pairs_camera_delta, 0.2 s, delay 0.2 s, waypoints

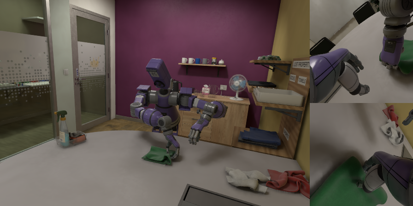R 96 337 1197, -34 94 8, 91 35 -21, 10, tips 16 38 122, 21 63 125, 4 62 125, -13 61 122. L 238 227 1124, -10 98 16, 72 -4 70, 46, tips 15 -16 124, 21 -78 125, 4 -77 126, -13 -78 121. Base. Camera 617, 4 -97 -22

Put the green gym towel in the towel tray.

R: position x=-5 y=-2 z=+1 grip=-10 thumb thumb_x=+1 thumb_y=+14 thumb_z=-5 index index_x=+0 index_y=-13 index_z=-4 middle middle_x=+1 middle_y=-6 middle_z=-2 ring ring_x=+1 ring_y=-4 ring_z=+0 | L: position x=+0 y=+0 z=+0 grip=-1 thumb thumb_x=+0 thumb_y=+0 thumb_z=+0 index index_x=+0 index_y=+2 index_z=+0 middle middle_x=+0 middle_y=+0 middle_z=+0 ring ring_x=+0 ring_y=+1 ring_z=+0 | base forward=+0 left=+0 turn_left=+0.0
